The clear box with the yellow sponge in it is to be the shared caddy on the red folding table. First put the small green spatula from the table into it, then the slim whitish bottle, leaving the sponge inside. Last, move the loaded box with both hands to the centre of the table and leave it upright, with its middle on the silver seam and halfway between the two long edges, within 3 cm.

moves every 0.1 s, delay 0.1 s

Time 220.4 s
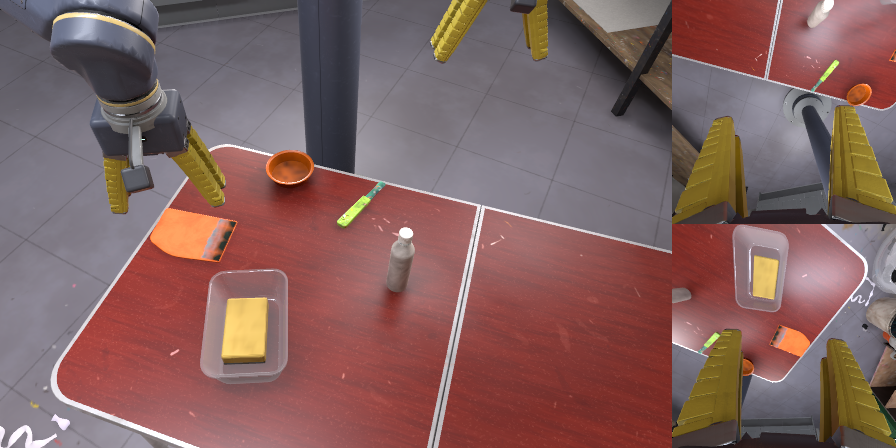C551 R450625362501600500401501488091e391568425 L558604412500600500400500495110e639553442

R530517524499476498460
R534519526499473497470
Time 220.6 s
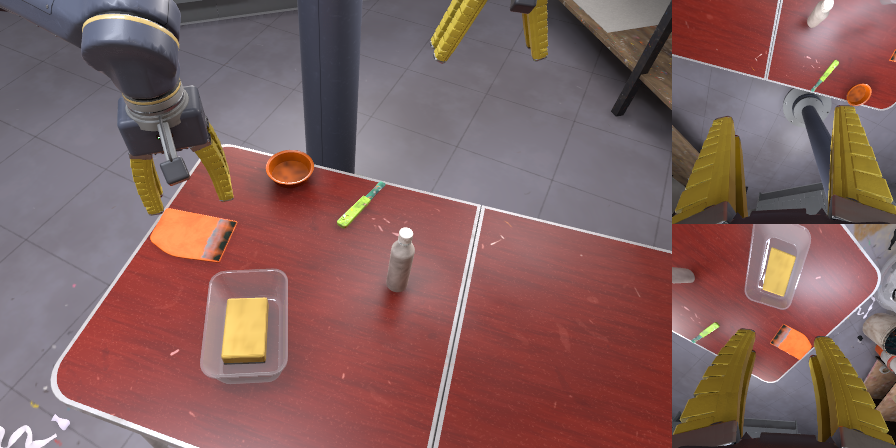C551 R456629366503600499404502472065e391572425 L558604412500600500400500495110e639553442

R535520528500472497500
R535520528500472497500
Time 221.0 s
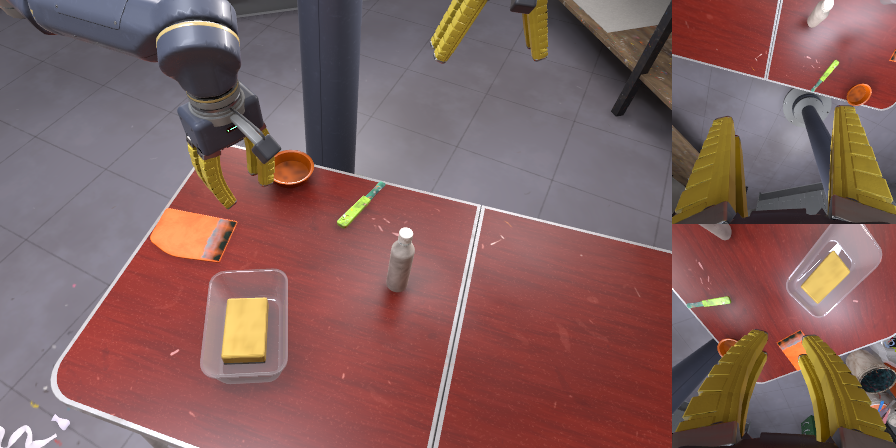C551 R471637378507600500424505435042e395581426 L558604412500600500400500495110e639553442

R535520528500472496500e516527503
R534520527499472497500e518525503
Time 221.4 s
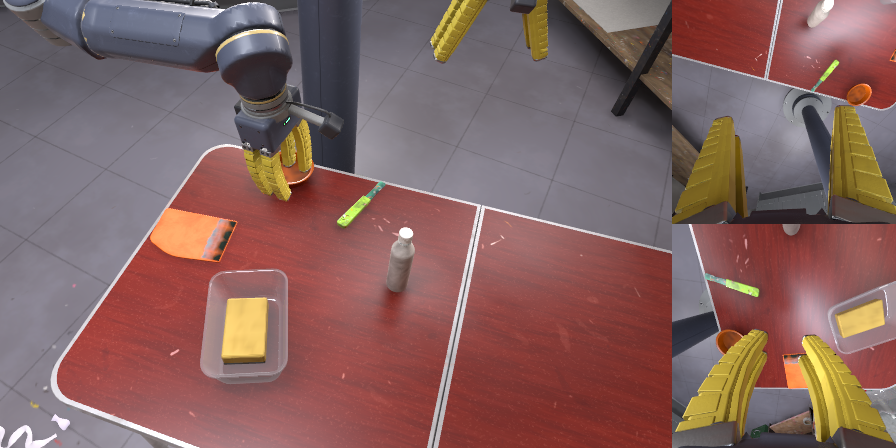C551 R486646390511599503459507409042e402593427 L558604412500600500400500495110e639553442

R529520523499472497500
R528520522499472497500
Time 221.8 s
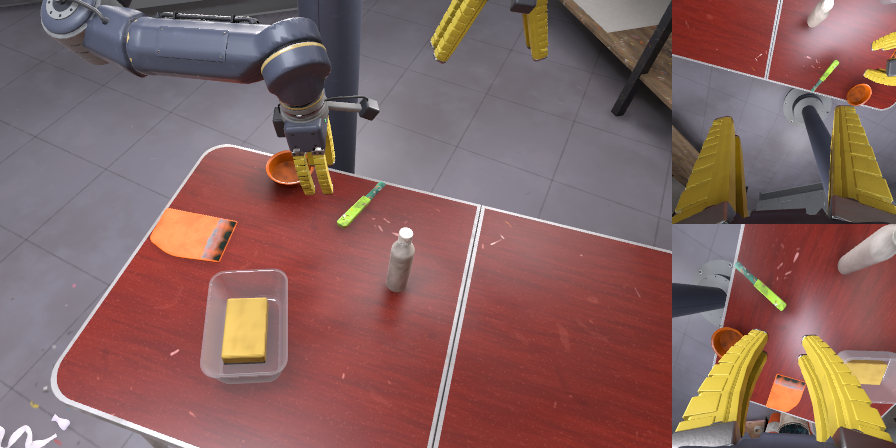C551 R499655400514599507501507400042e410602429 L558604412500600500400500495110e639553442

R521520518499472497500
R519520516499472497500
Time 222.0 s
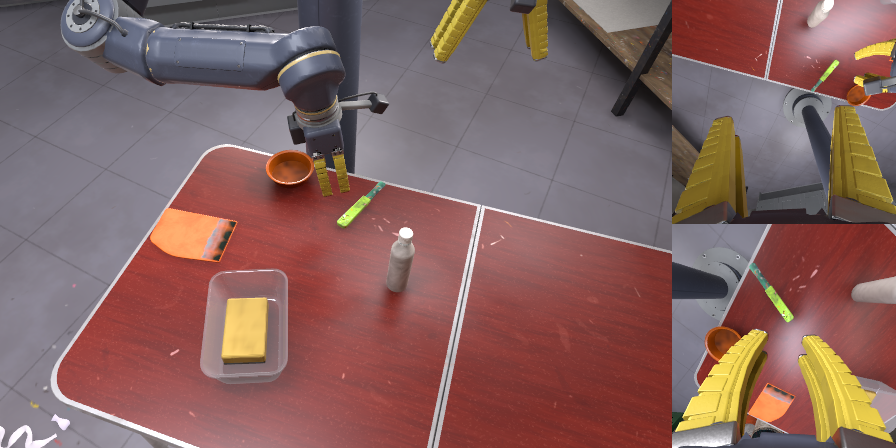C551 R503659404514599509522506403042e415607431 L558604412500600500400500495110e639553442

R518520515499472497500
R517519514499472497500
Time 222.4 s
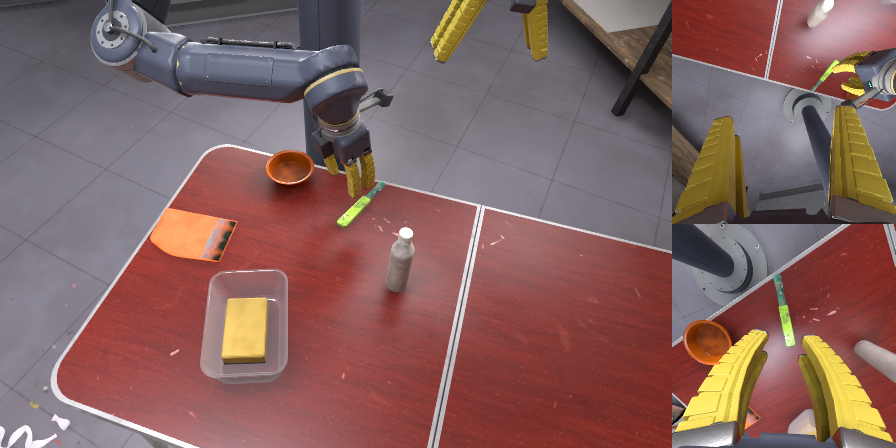C551 R511667410514598514561503420042e423614434 L558604412500600500400500495110e639553442

R511513509499482498500
R508508506499487498500
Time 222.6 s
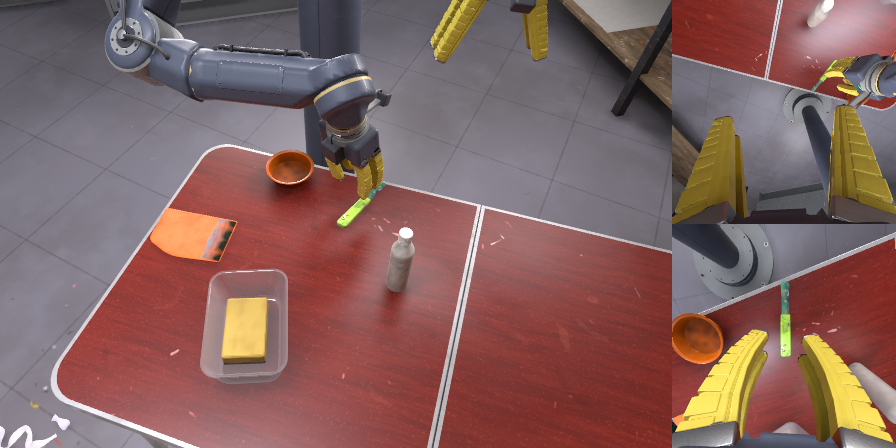C551 R514671413513598516573501432042e426618436 L558604412500600500400500495110e639553442

R504505503499493499500
hold
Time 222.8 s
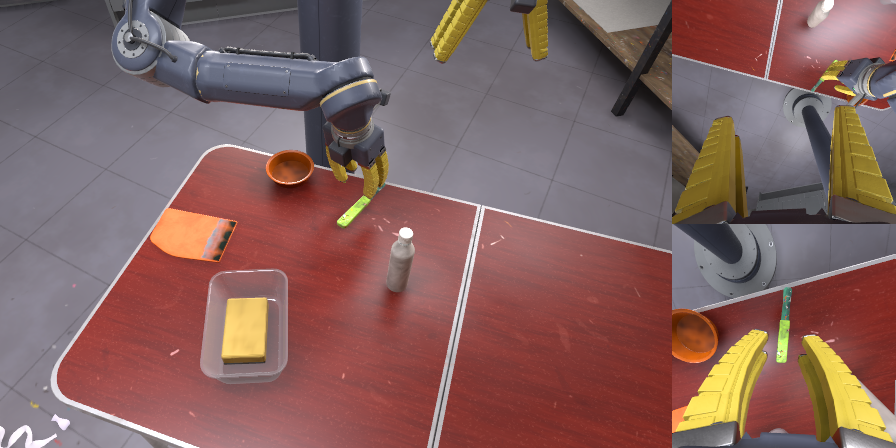C551 R515673414513598516579500438042e428619437 L558604412500600500400500495110e639553442

R500500500500500500500
hold
hold
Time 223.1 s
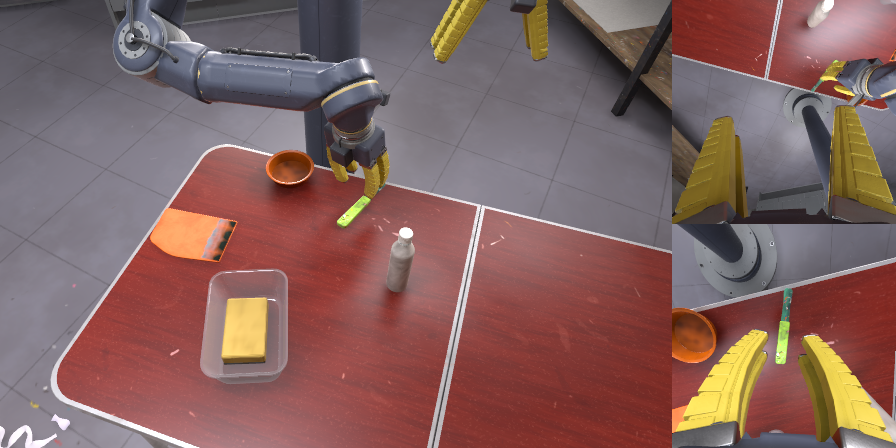C551 R515673414513598516579500439042e429620437 L558604412500600500400500495110e639553442

R500506500
R500515500
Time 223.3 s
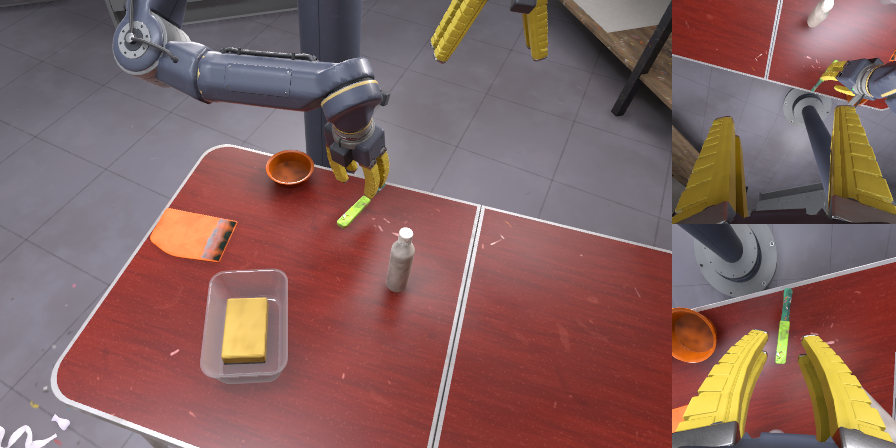C551 R515673414513598516579500439042e428620437 L558604412500600500400500495110e639553442

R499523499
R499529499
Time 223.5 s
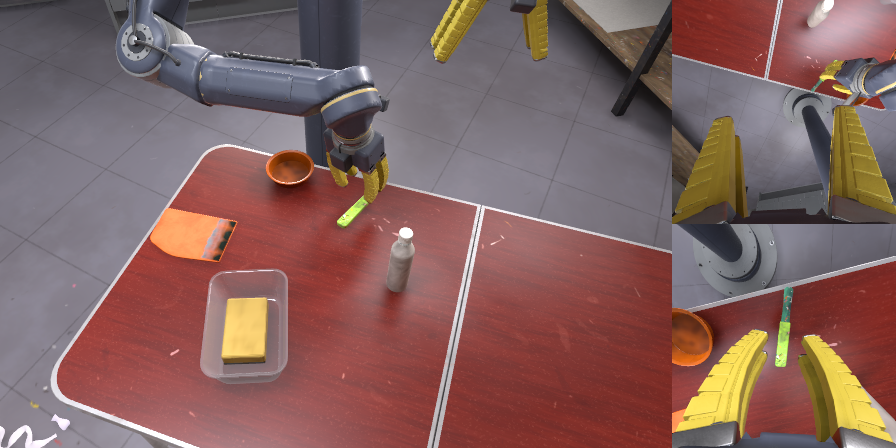C551 R515677414513598516579500439042e429621438 L558604412500600500400500495110e639553442

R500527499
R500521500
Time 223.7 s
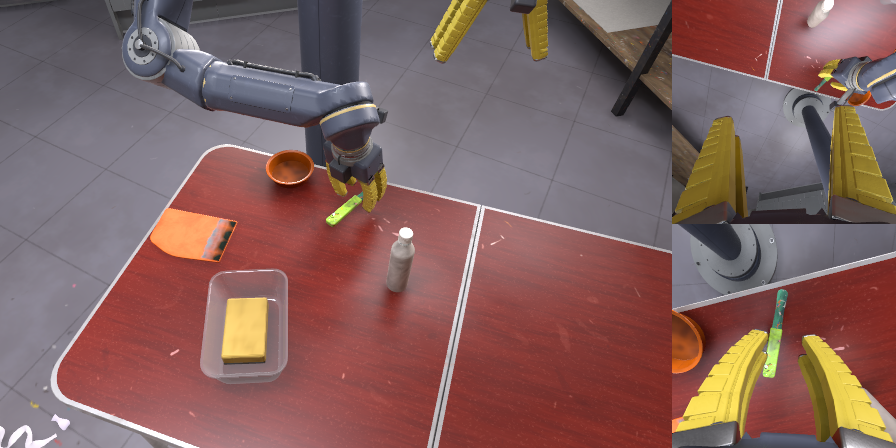C551 R515684413513598517579500439042e430624441 L558604412500600500400500495110e639553442

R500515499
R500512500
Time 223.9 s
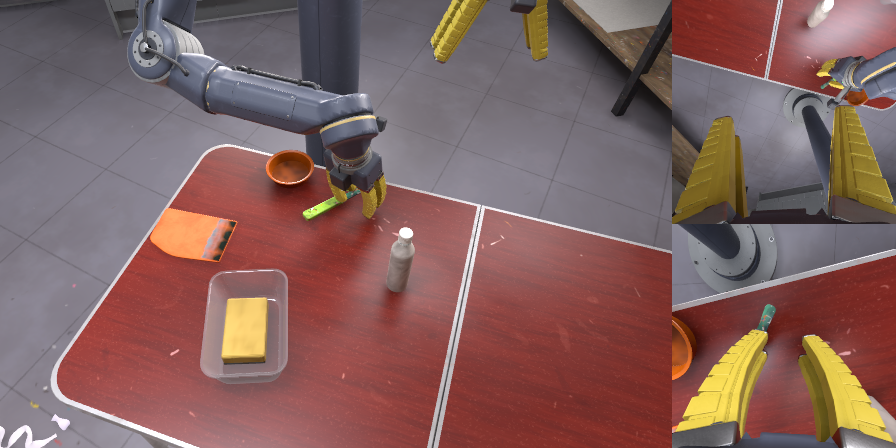C551 R515688413513598517579500439042e431626442 L558604412500600500400500495110e639553442

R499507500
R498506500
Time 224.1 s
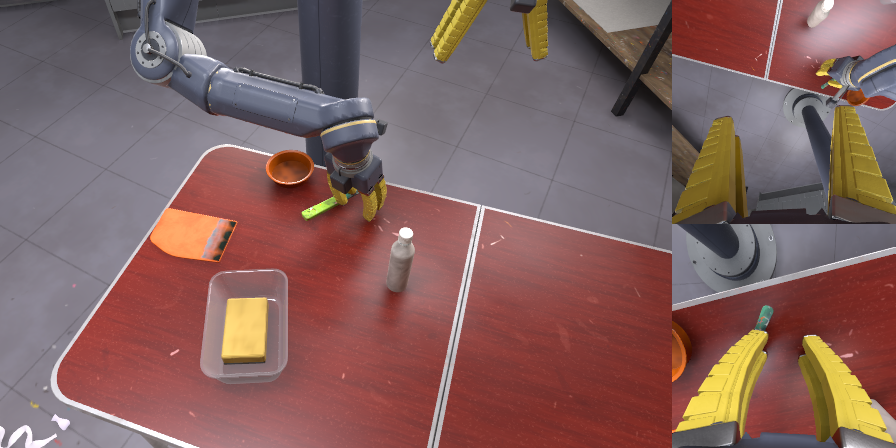C551 R515689413512598516579500439042e432627443 L558604412500600500400500495110e639553442

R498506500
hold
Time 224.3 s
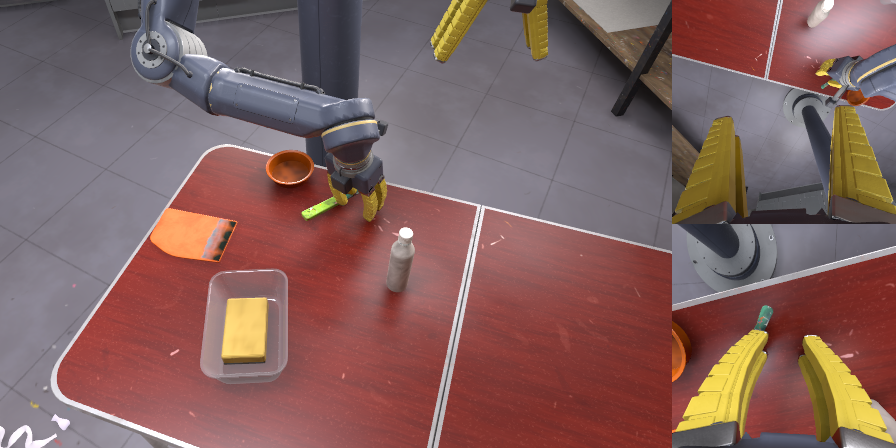C551 R516689413512598516579501438042e432627443 L558604412500600500400500495110e639553442

R498505500500499499508
R498500501e497504504
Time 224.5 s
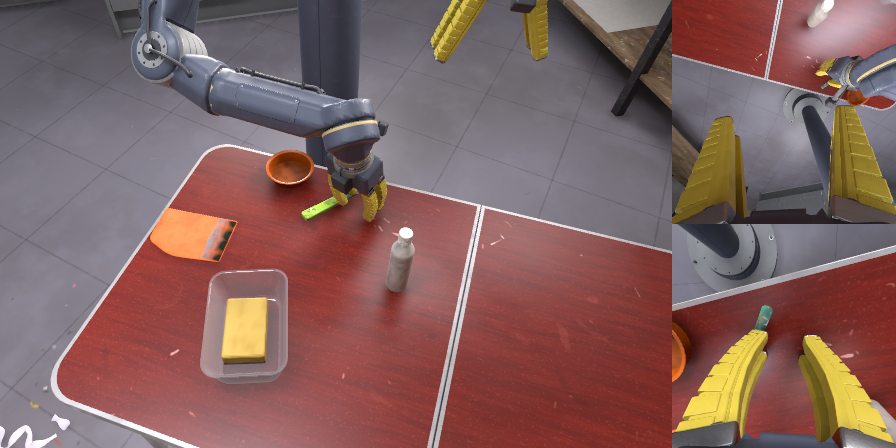C551 R516689413512598516579501438042e432627443 L558604412500600500400500495110e639553442

R498492501
R498480500499501499500
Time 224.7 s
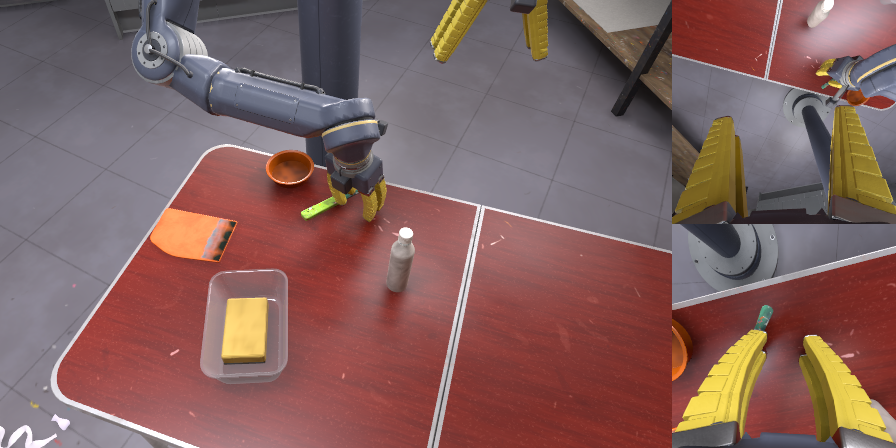C551 R515688413512598517579501439049e432627443 L558604412500600500400500495110e639553442

R496468499499502500491
R487468500497507503500
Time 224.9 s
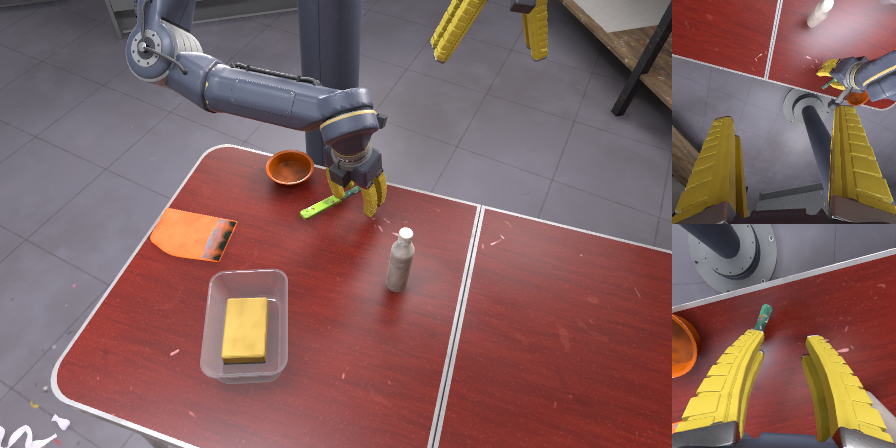C551 R515683413512598515578500438051e431626442 L558604412500600500400500495110e639553442

R475475500494514506500
R469486500493517508500
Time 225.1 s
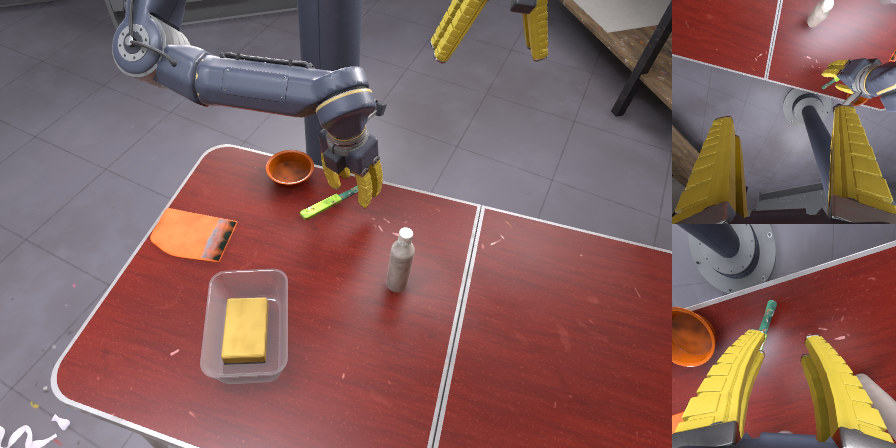C551 R511676413510599511574500433047e427622439 L558604412500600500400500495110e639553442

R470494500494516508500
R477499500496513506500e485497501
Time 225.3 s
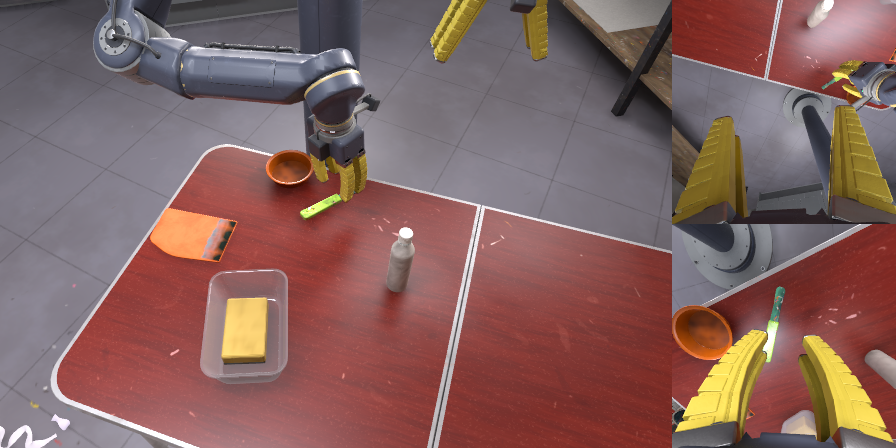C551 R504674413506600504564500423043e421619438 L558604412500600500400500495110e639553442

R484500499497509504500
R490500500498505503500
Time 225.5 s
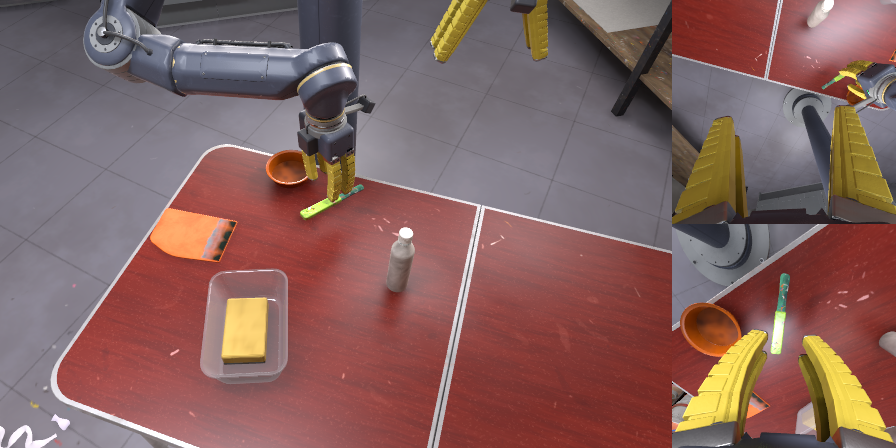C551 R500674413502600501557500418043e417618438 L558604412500600500400500495110e639553442

hold
hold
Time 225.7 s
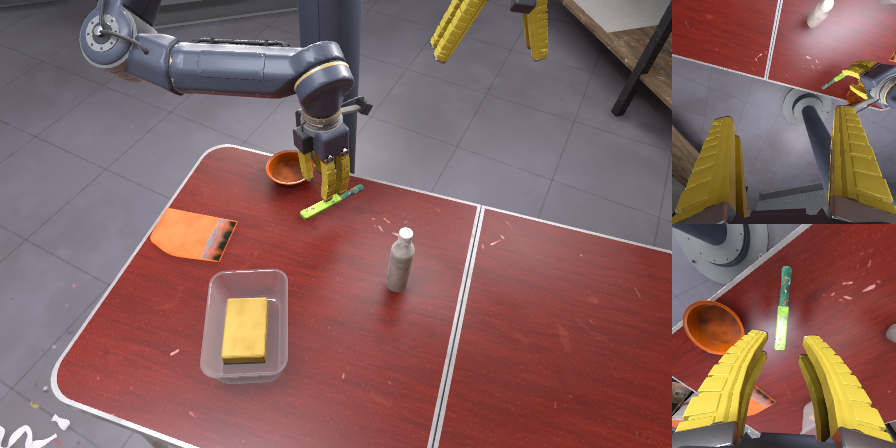C551 R498674413500600500555499416043e415618439 L558604412500600500400500495110e639553442

R501502500
R500509501
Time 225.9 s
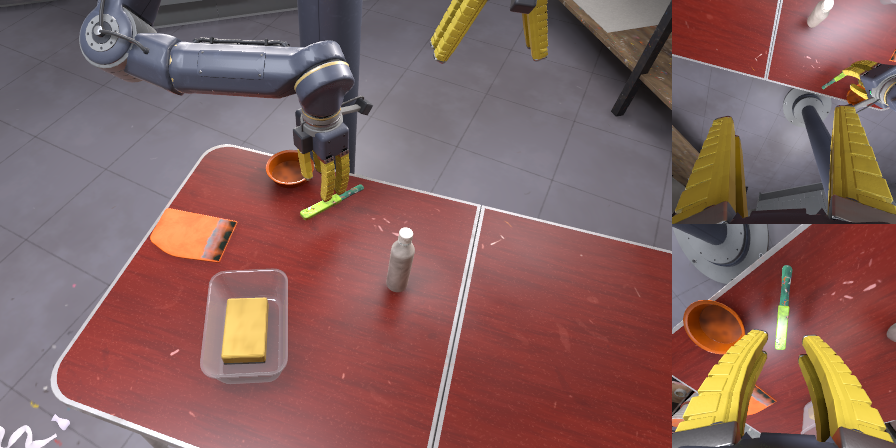C551 R498674413500600500555500416043e415618439 L558604412500600500400500495110e639553442

R499518502
R498526502
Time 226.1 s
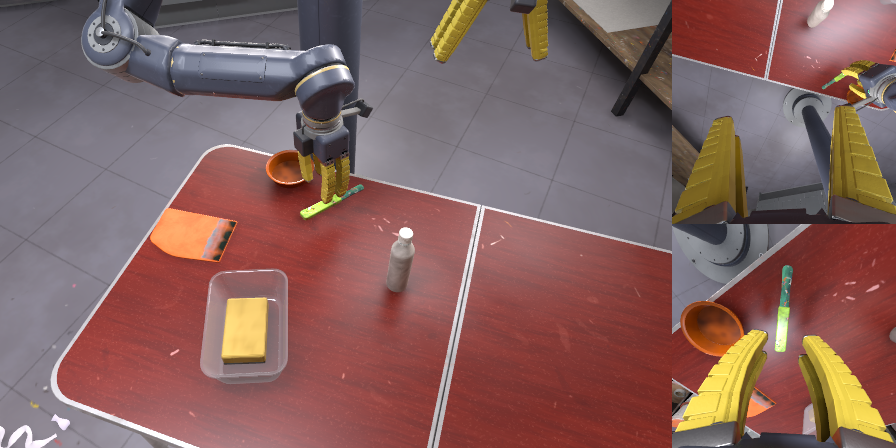C551 R498676413500600500555500417043e416619439 L558604412500600500400500495110e639553442

R498529502
R499525502
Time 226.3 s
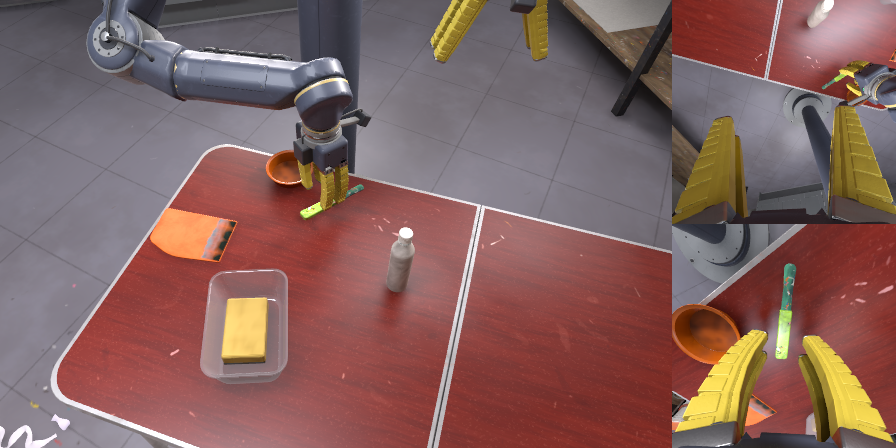C551 R497682414500600500555500416043e416622442 L558604412500600500400500495110e639553442

R500518502
R500513501
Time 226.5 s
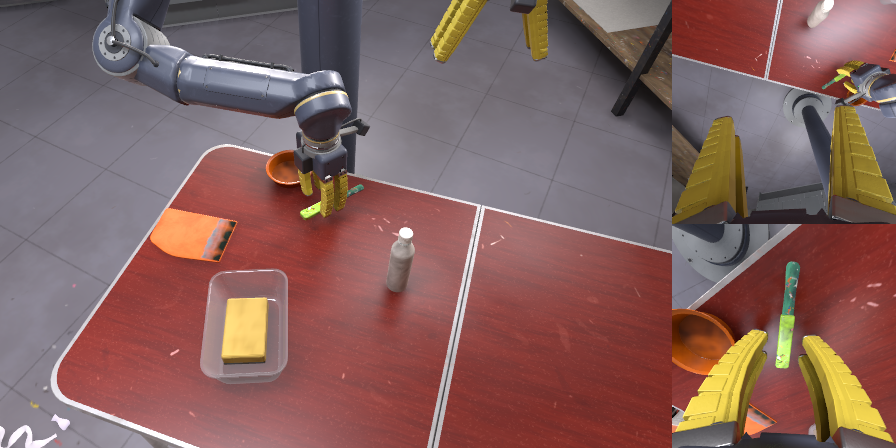C551 R497687414500600500555500417043e417624444 L558604412500600500400500495110e639553442

R500510500
R499506499
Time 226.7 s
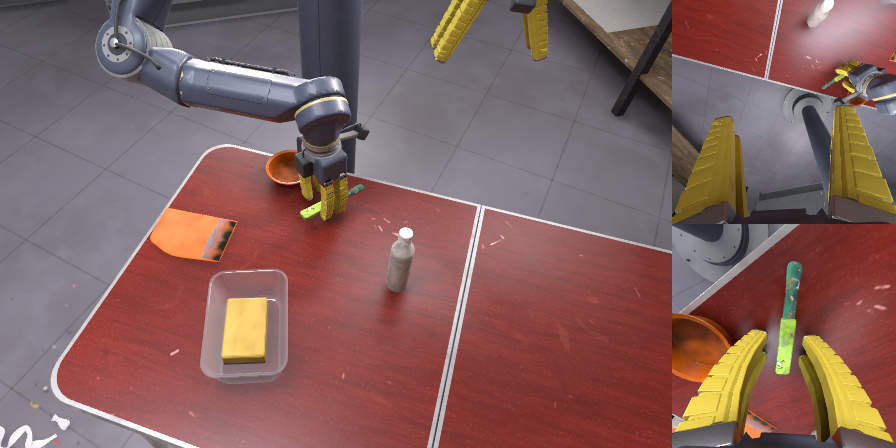C551 R497690414500600500555500417043e417626445 L558604412500600500400500495110e639553442

hold
hold
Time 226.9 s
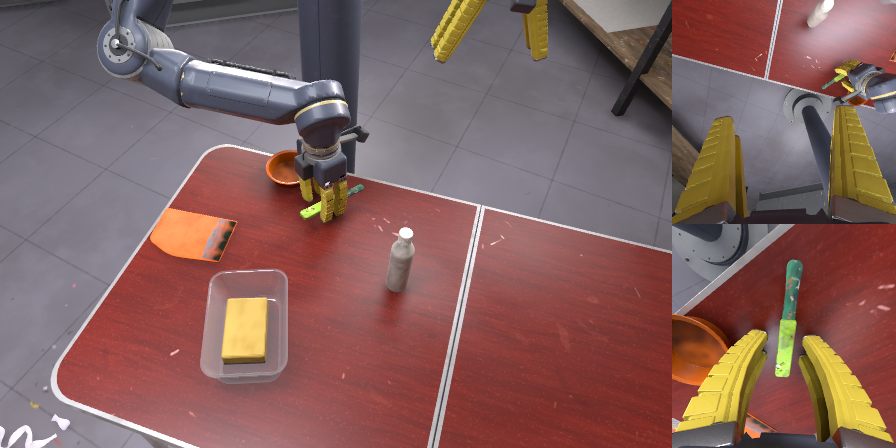C551 R497691414500600500555500417043e417626446 L558604412500600500400500495110e639553442

R500502500
R500504500
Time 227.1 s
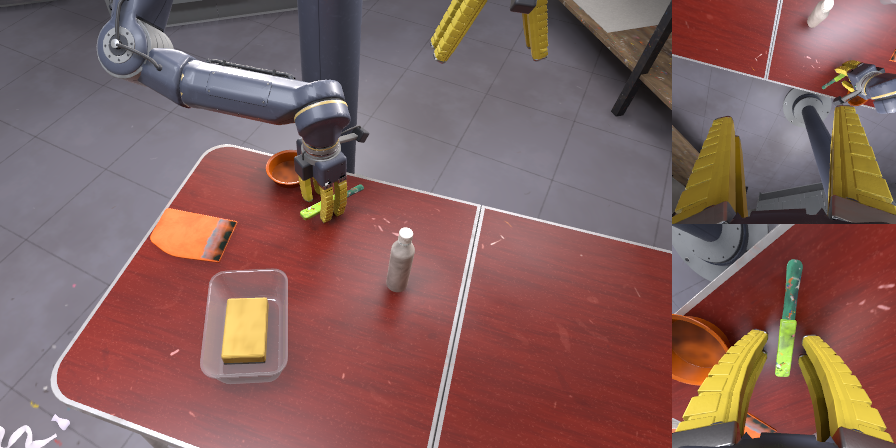C551 R497691414500600500555500416043e417626446 L558604412500600500400500495110e639553442

hold
hold
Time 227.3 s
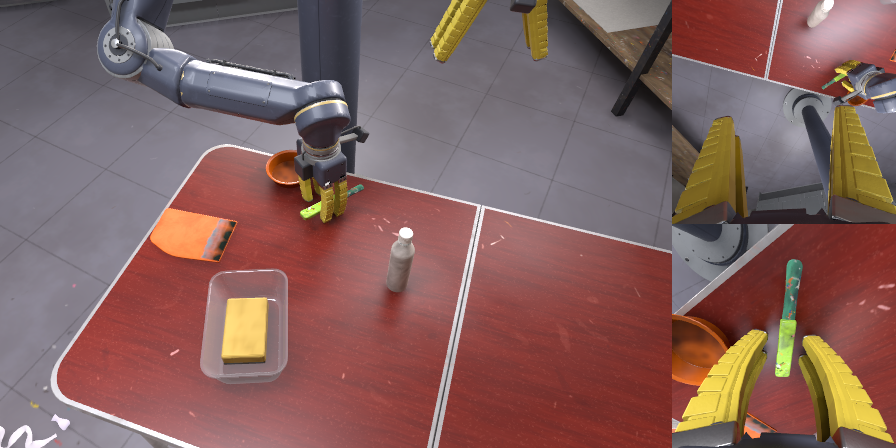C551 R497691414500600500555500416043e417626446 L558604412500600500400500495110e639553442

R500504500500499500490
R500504500500499500490
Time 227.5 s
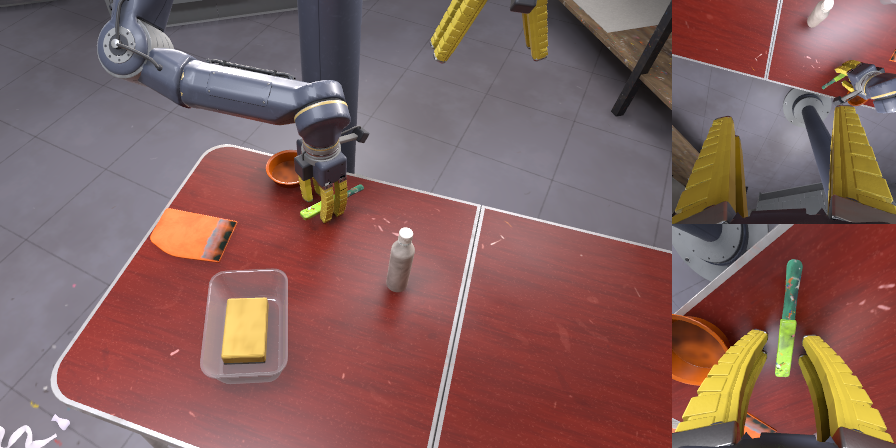C551 R497691414500600500555500417043e417626446 L558604412500600500400500495110e639553442

R500504500500500500490
hold
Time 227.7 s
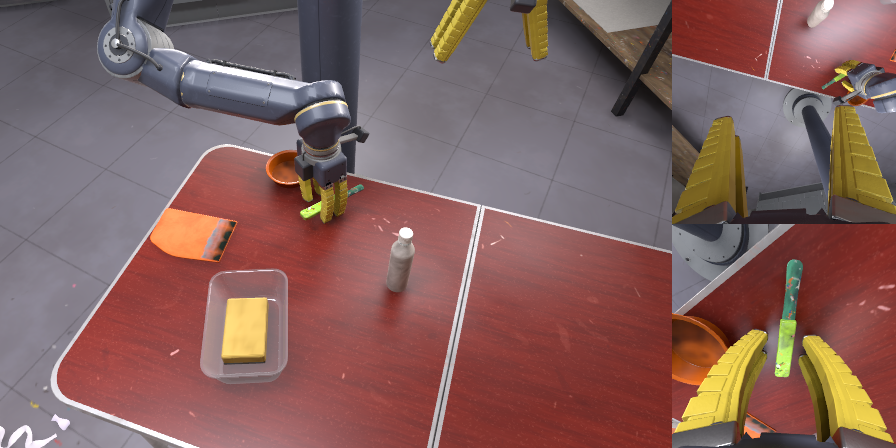C551 R497691414500600500555500417043e417626446 L558604412500600500400500495110e639553442

hold
R500504500500500500490
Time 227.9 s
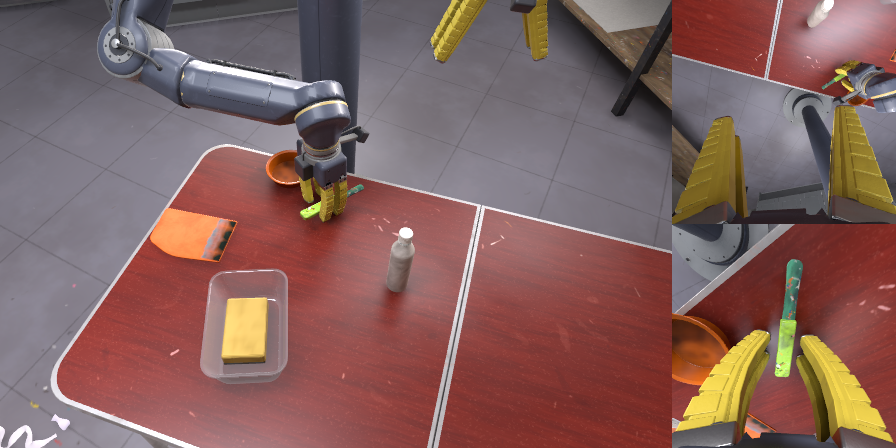C551 R497691414500600500555500417035e417626446 L558604412500600500400500495110e639553442

R500504500500500500490
R500504500499500500490
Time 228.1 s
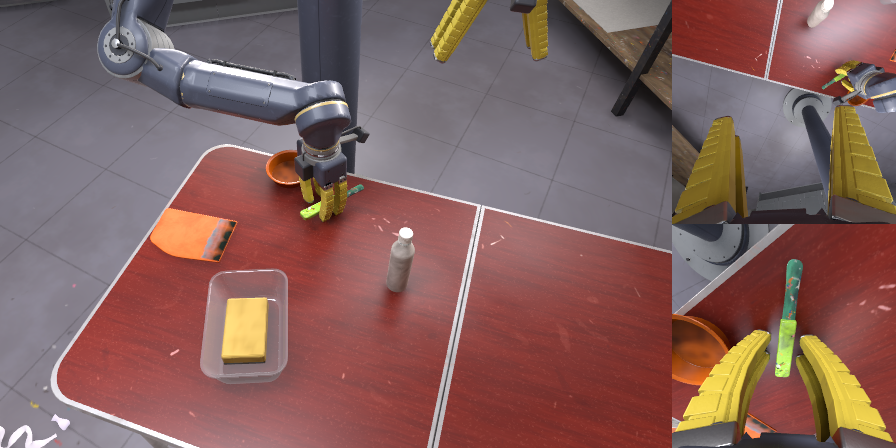C551 R497691414500600500555500417035e417626446 L558604412500600500400500495110e639553442

R500504501499500500490
R500503501500500500473
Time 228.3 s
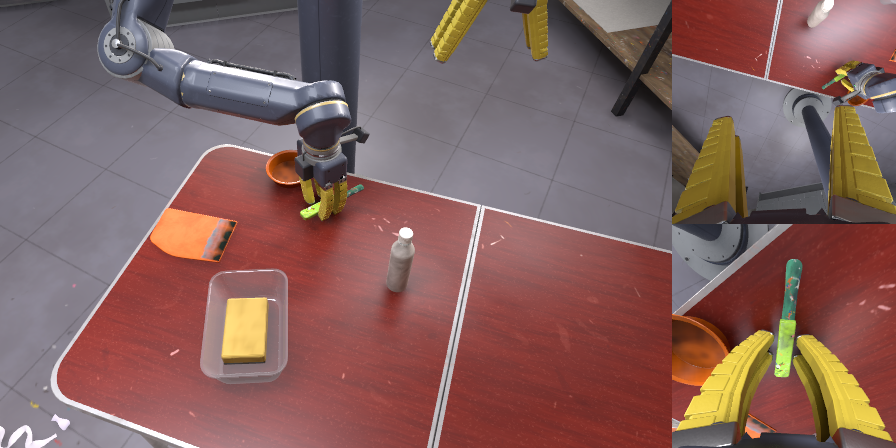C551 R497691414500600500555500417026e417626446 L558604412500600500400500495110e639553442

hold
hold
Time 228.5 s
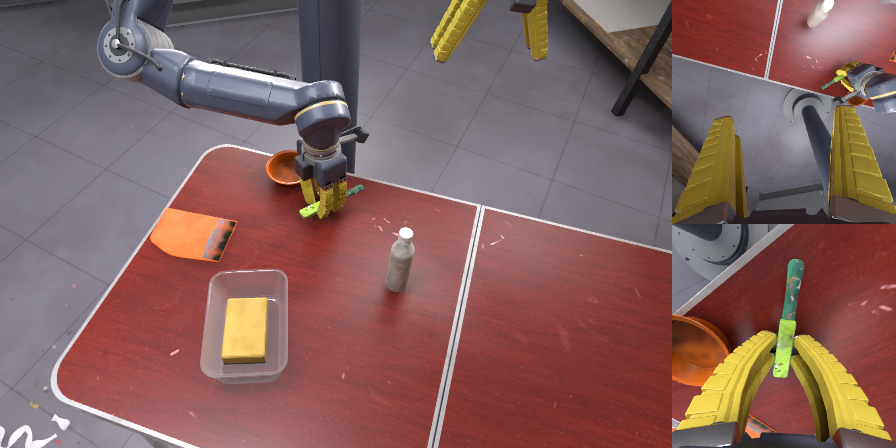C551 R497691414500600500555500417019e417626446 L558604412500600500400500495110e639553442

R500500500
hold
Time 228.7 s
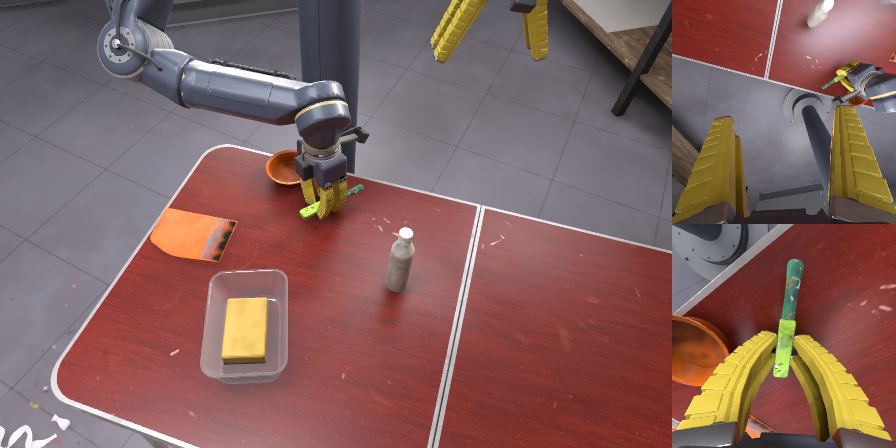C551 R497691414500600500555500417018e417626446 L558604412500600500400500495110e639553442

hold
hold
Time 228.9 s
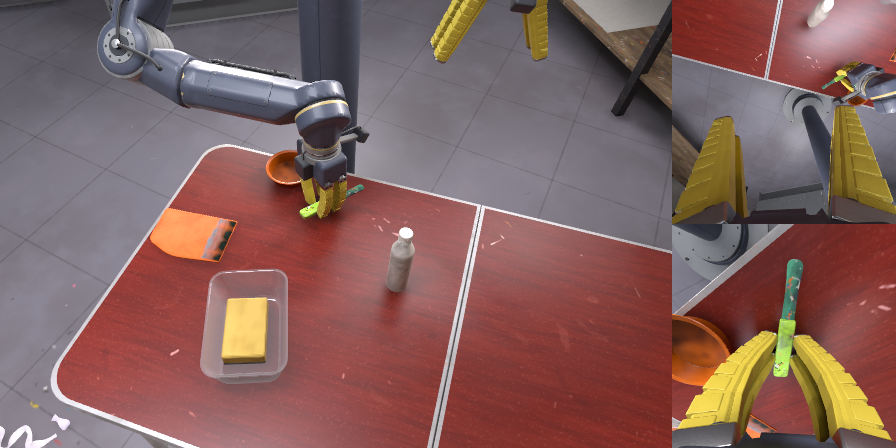C551 R497691414500600500555500417017e417626446 L558604412500600500400500495110e639553442

hold
R500491500
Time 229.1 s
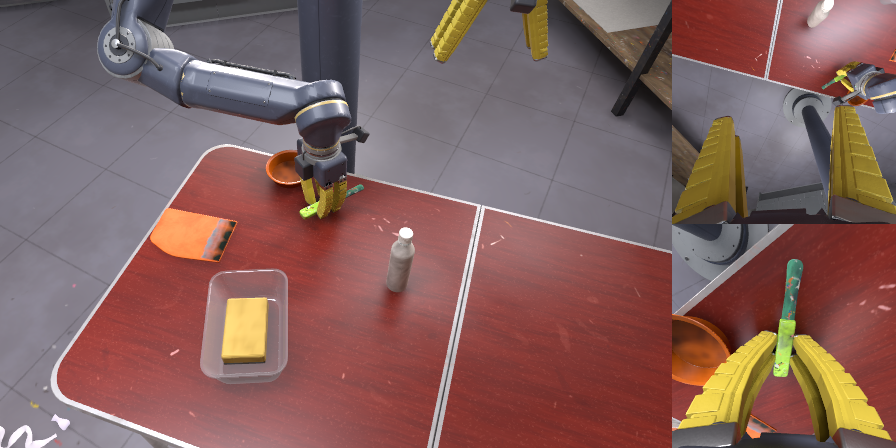C551 R497691414500600500555500417017e417626446 L558604412500600500400500495110e639553442

R500480500
R500466499
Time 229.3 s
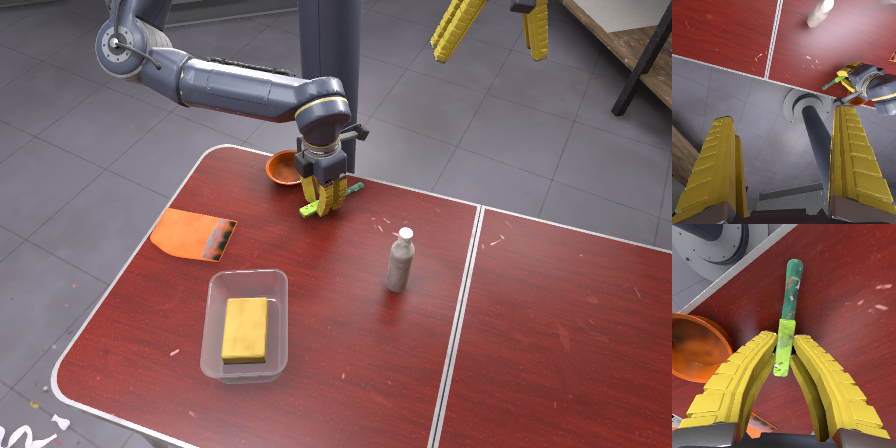C551 R497688414500600500555500417017e417626445 L558604412500600500400500495110e639553442

R500457499501501500500
R497452493501506500500
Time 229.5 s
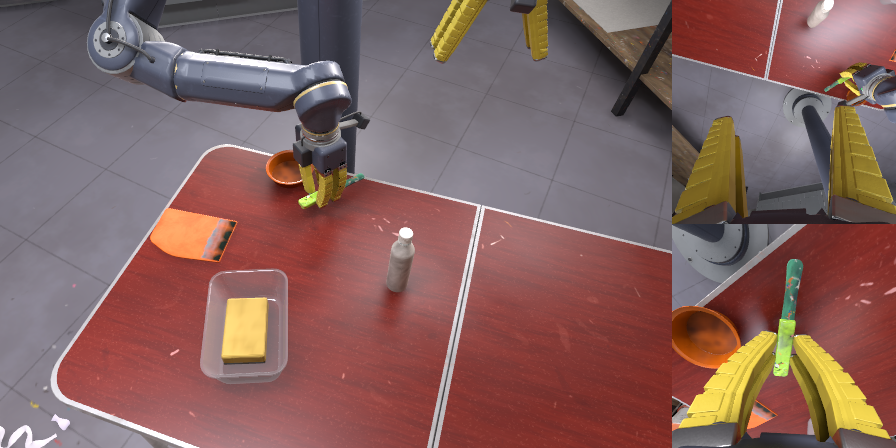C551 R497680414500600499555499416017e416622442 L558604412500600500400500495110e639553442

R494454486501513501500
R490470477501521501500e495477484
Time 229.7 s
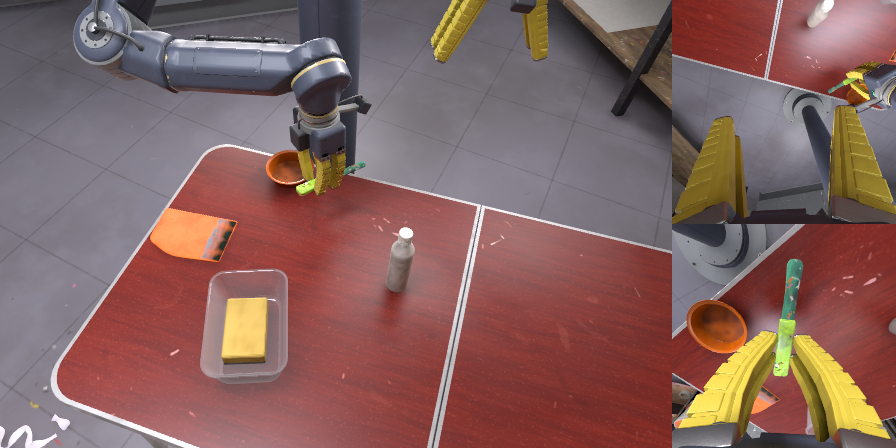C551 R496670412500600499550499413017e414616438 L558604412500600500400500495110e639553442

R488487472501526500500
R486498469500529500500
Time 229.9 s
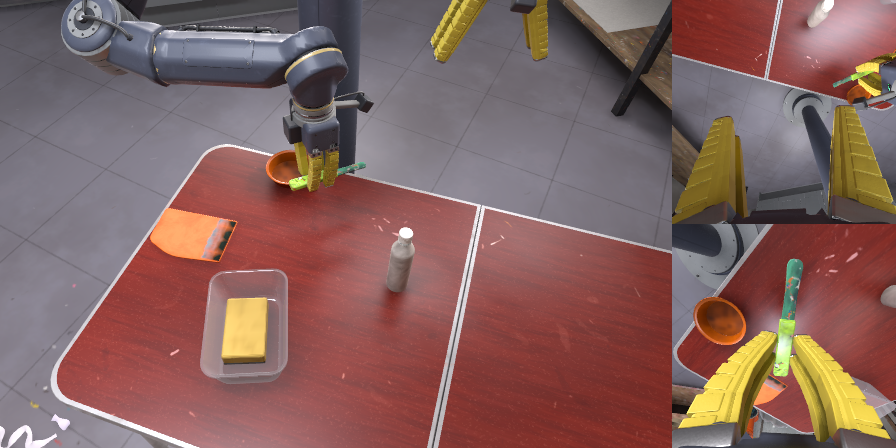C551 R494665407500600500534500406017e413611434 L558604412500600500400500495110e639553442

R486501469499529500500
R487502469499529500500
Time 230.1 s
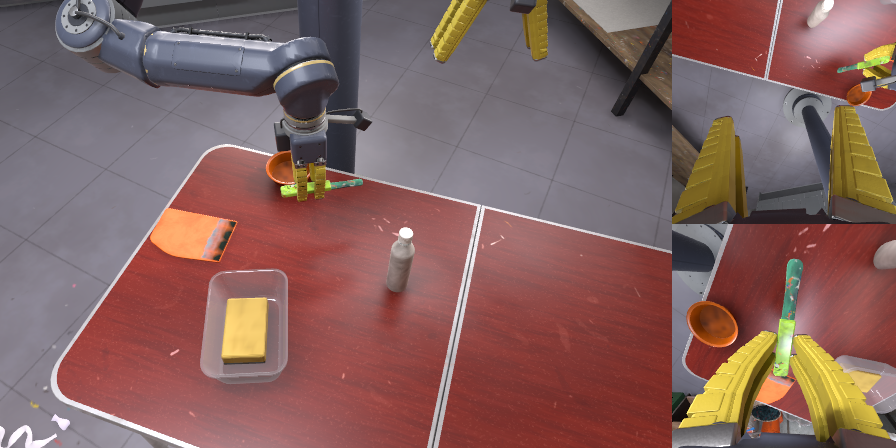C551 R491665400499600500512500401017e412609433 L558604412500600500400500495110e639553442

R486502469499529500500
R486502469500529500500e501497498
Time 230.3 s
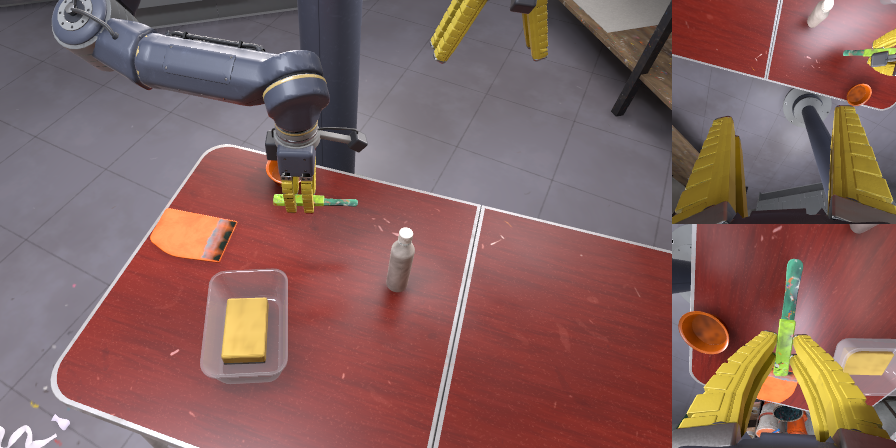C551 R488665393500600500491500400017e411607432 L558604412500600500400500495110e639553442

R486502469500528500500
R487503469499529500500
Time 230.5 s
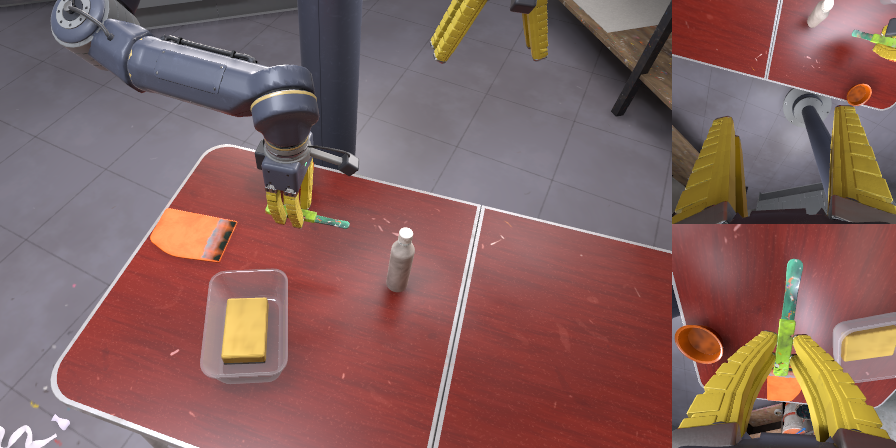C551 R485666387500600501469501405017e412606431 L558604412500600500400500495110e639553442

R487502469499529500500
R486502470499529500500
